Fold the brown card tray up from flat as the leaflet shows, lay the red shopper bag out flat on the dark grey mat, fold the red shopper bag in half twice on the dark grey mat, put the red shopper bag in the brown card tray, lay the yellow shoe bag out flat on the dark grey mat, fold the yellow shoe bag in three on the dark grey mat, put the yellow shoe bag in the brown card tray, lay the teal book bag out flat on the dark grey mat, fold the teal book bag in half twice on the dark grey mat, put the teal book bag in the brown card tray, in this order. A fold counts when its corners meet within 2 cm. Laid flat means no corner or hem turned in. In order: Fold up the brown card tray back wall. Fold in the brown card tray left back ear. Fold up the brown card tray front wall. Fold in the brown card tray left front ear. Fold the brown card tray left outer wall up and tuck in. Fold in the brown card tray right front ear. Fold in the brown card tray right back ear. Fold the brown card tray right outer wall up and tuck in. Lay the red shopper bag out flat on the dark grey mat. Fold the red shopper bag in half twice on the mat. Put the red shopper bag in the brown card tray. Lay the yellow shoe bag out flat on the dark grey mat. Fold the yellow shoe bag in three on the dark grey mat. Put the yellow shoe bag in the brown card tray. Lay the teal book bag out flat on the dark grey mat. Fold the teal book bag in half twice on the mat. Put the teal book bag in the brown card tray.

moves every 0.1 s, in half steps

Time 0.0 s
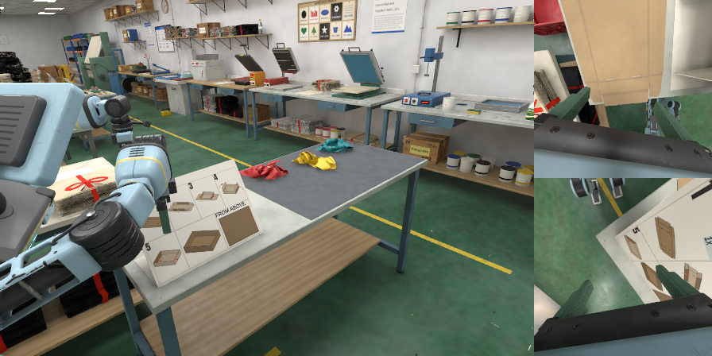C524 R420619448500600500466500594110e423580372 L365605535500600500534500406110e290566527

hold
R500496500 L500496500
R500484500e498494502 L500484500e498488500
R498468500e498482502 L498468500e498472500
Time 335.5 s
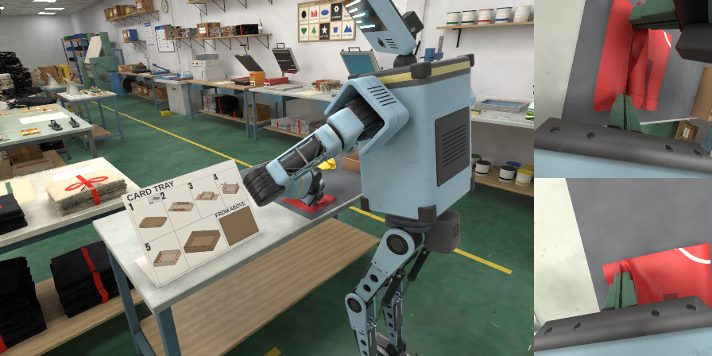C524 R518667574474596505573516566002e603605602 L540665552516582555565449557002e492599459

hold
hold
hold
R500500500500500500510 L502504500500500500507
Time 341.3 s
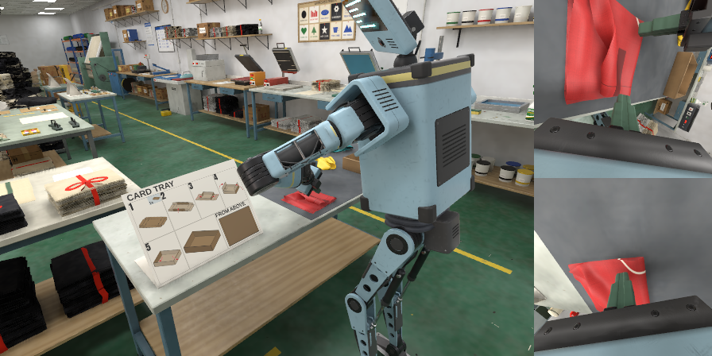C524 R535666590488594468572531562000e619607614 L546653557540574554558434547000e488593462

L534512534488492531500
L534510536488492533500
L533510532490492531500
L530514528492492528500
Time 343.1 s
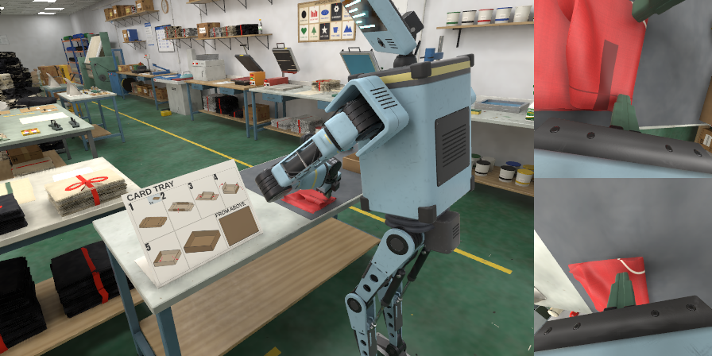C524 R535665591488594468572530562000e619607615 L558666568507588547571463559000e499612489

R508458527503504495500 L497474495488510500500
R509448535503506495500 L495468495486514501500
R511452534503506495500 L494472493486516503510
R512462530503502495500 L496480491489528506508
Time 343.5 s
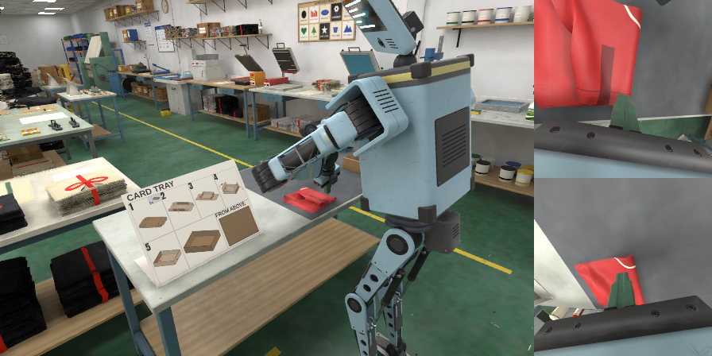C524 R537655598490595471576527560000e620602619 L557659567510592538577469556000e496606493

R514472526504500497500 L496488489489540508511
R514480526504500499500 L494496489490548512500e482462522
R514484526506500499500 L491498488493554514509e482460522
R514486526 L491500488493558514500
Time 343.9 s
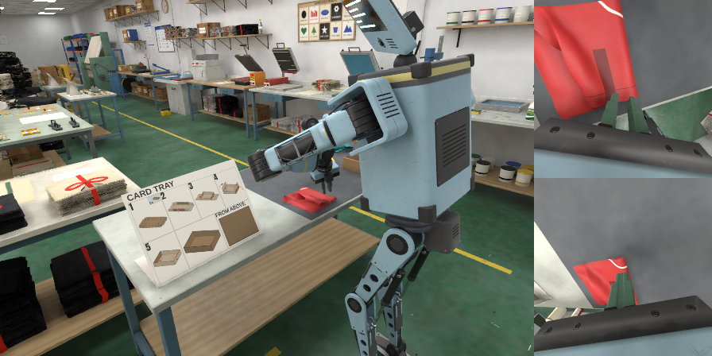C524 R540650604491596474576523561000e622599623 L555658564513596525596481521017e492598498

R513488524504500499500 L491502486493558514507
R511486524506500499500 L491498488493558514500
R514486526506500499500 L491498486493558514507
R515486525504500499500 L491500486493558514500
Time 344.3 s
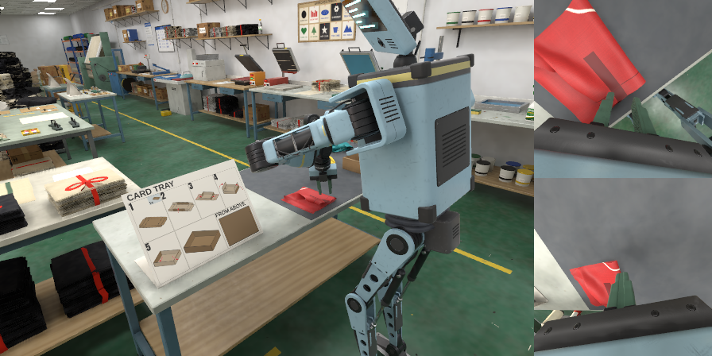C524 R543647609492597478576520561000e625597625 L553658561512598514597491478031e490592502

R514486526504500501500 L491502488491558514506
R514486526504500501500 L489500488491560516500e499470533
R513488524504498499500 L489498488493560516507e500468531
R514488526506498499500 L489500486493558514500e501472526
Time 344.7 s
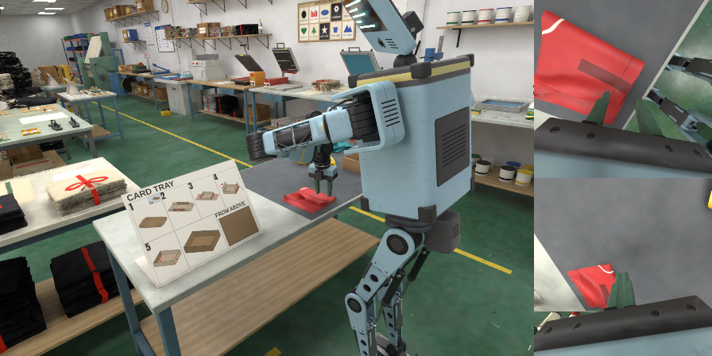C524 R546644614492598480576519562000e628595628 L551658559505600505582498443044e490586509

R513488524 L489500488493554514500
R509494512502500500500 L492500493495532507500
L498500498498510502500
R500498500
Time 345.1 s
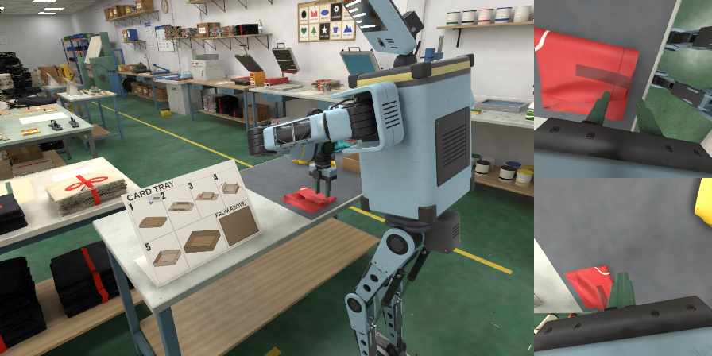C524 R548643618492598483576517563000e630594629 L550658557500600500564500424044e490583512

L500500500500500500500
hold
hold
hold
L498516500498500498496
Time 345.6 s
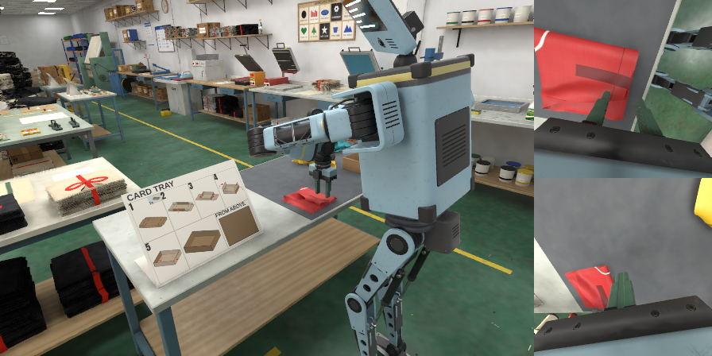C524 R548643618492598483576517563000e630594629 L550658557500600500564500424044e491583512

L498532498495500495500
L500540498495500495500
L500538500
L500530500
